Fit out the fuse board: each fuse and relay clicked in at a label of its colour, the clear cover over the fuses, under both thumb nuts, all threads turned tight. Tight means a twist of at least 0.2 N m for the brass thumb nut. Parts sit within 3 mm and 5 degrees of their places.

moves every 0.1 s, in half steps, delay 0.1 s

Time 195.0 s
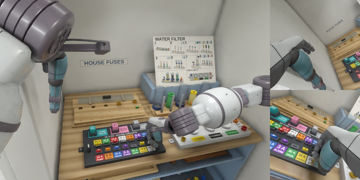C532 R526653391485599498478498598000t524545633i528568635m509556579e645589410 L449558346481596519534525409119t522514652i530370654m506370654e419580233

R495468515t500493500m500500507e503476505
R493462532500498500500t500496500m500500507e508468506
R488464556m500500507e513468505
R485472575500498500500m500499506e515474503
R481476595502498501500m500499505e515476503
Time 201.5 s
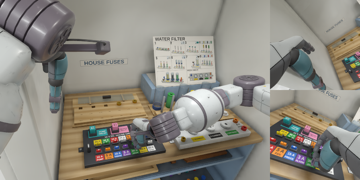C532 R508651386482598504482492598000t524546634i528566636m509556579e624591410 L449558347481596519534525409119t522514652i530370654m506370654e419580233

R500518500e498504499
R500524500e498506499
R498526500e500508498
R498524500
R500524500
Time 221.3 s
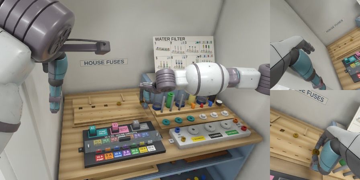C532 R519640442484599503487494599009t524536633i526577635m509555579e646577412 L449558346481596519534525409119t522514652i530370654m506370654e419580233

R537498395498510499500e516506498
R536500397500510498500e506506499
R534506400500508498500e500510498
R532508406497508497500e496512499
R528512418498508499500e492514500
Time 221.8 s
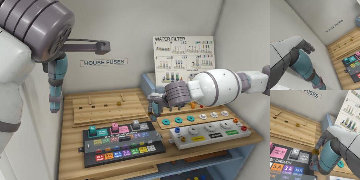C532 R528638416484599505495494600009t524536633i526577635m509555579e650578411 L449558347481596519534525409119t522514652i530370654m506370654e419580233

R525514429498508499500e487516499
R520518442500508498500e485518499
R515518458500508498500
R508522473498506499500
R503518487498504499500
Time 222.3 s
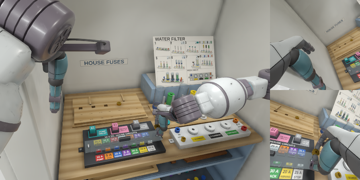C532 R533642400484599506503494600009t524536633i526577635m509555579e648583411 L449558347481596519534525409119t522514652i530370654m506370654e419580233

R501510498
R500504500
hold
hold
hold
R500502500t500505499i501494497m500501500
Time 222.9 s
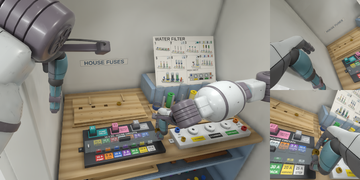C532 R534644398485599505504495600009t524536633i526577635m509555579e647585410 L449558347481596519534525409119t522514652i530370654m506370654e419580233

R500504500
R502506500
R500506500
R500508500
R500510500
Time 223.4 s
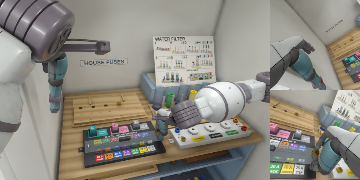C532 R534646398485599505504495600010t524536634i526576635m509556579e647585410 L449558347481596519534525409119t522514652i530370654m506370654e419580233

R500510500
R500510500
R500508498
R500506498
hold
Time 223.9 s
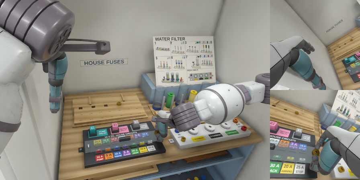C532 R534648398485599505505495600010t524536633i526576635m509556579e647587410 L449558347481596519534525409119t522514652i530370654m506370654e419580233

hold
R500502500t500503499i500497499
Rt500500501i500499500
Rt500499500i500501500
Rt500499500
Rt500499500i500501500
Rt500498500i500501500
Rt500494500i499505500m500500501
Rt500491501i498511500m500499506
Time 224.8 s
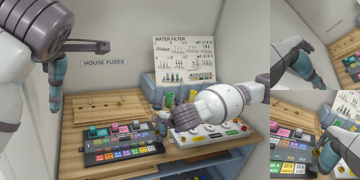C532 R534648398485599505504496600014t524533634i526579635m509556579e647587410 L449558347481596519534525409119t522514652i530370654m506370654e419580233

Rt500490500i498513500m500498509
Rt499491506i498512504m500498509
Rt498491511i498509509m500500507
Rt497495510i498508510m500500505
Rt500494507i498506508
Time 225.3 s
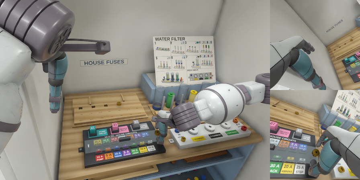C532 R534648398485599505504495600035t522520642i523596641m509554590e647587410 L449558346481596519534525409119t522514652i530370654m506370654e419580233

R500502500t500498503
Rt499498502
Rt496500501i500499500m500500501
Rt497500500
Rt500501499
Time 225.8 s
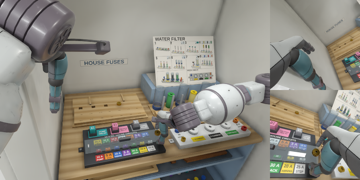C532 R534648398485599505504495600041t520516647i522600647m509554593e647587410 L449558346481596519534525409119t522514652i530370654m506370654e419580233

R500498500t502501498
hold
Rt502501499
R500498500
R500496500497500497500e499488504
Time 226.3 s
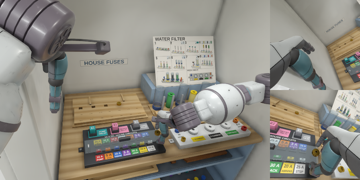C532 R534648398485599505504495600040t521517645i522599647m509554593e647587410 L449558347481596519534525409119t522514652i530370654m506370654e419580233

R499492502488496494500
R495488503481492490500
R493482504476490487500
R490478502472488486500
R485474499470488484500
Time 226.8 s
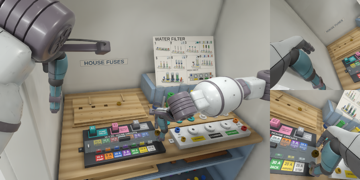C532 R533645398493599491499509600039t522517645i522599647m509554593e647583411 L449558347481596519534525409119t522514652i530370654m506370654e419580233

R483476496467488483500e479476507
R480478494467486483500e471478507
R481482496470486484500e470484505
R485488495470488484500
R487490497474490485500
